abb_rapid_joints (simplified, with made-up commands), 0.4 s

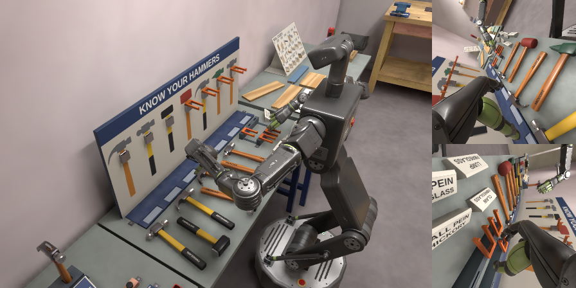R joints -30 61 4 123 84 -33 -96, 361 -275 90, 66 0 -75, 1 100 0, 54, tips 15 12 124, 24 81 126, 6 82 126, -10 40 66, -21 39 59. L joints 49 76 -52 104 115 -65 -90, 426 310 204, 34 -6 -94, 17 98 0, 96, tips 15 12 123, 21 -106 124, 4 -106 125, -13 -107 122, -28 -104 102. Torso joints 446. Base. Camera -203 1193 1186, 42 -66 -62, -85 -53 -2
T_ROB_R: MoveAbsJ [-30.5,61.3,3.5,123.2,84.4,-33.4,-95.7], v10, fine, tool0;
T_ROB_R: g_MoveTo 54.0;
T_ROB_R: Set_thumb [14.8,12.3,124.5];
T_ROB_R: Set_index [23.9,80.9,125.6];
T_ROB_R: Set_middle [6.0,81.5,125.7];
T_ROB_R: Set_ring [-9.6,40.4,66.1];
T_ROB_R: Set_little [-21.1,38.8,59.4];
T_ROB_L: MoveAbsJ [48.7,76.4,-51.5,103.8,115.3,-65.4,-90.4], v10, fine, tool0;
T_ROB_L: g_MoveTo 96.0;
T_ROB_L: Set_thumb [15.1,12.0,123.1];
T_ROB_L: Set_index [21.1,-105.7,124.2];
T_ROB_L: Set_middle [4.0,-106.2,125.3];
T_ROB_L: Set_ring [-12.5,-106.9,121.6];
T_ROB_L: Set_little [-28.1,-104.4,102.2];
Set_torso [446.4];
Set_base [0.0,0.0,0.0];

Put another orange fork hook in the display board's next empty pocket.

T_ROB_R: MoveAbsJ [-29.3,60.1,1.0,121.3,84.1,-32.9,-97.9], v40, fine, tool0;
T_ROB_R: g_MoveTo 54.2;
T_ROB_R: Set_thumb [14.7,12.0,124.5];
T_ROB_R: Set_index [23.9,80.8,125.6];
T_ROB_R: Set_middle [5.9,82.1,125.7];
T_ROB_R: Set_ring [-9.7,40.1,65.6];
T_ROB_R: Set_little [-20.9,38.8,59.5];
Set_base [-0.2,-0.1,0.0];
